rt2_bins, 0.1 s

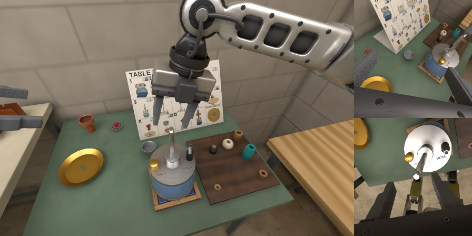R 381 13 309, -8 24 -97, 13 -96 -25, 58. L 361 290 365, 58 -58 -57, -71 -71 0, 110. Base. Head 0 43. Camera 123 0 557, 73 0 -68, 0 -100 0

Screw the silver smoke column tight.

0 128 128 124 137 121 158 120 128 128 128 128 128 128 0 128 128 128 128 128
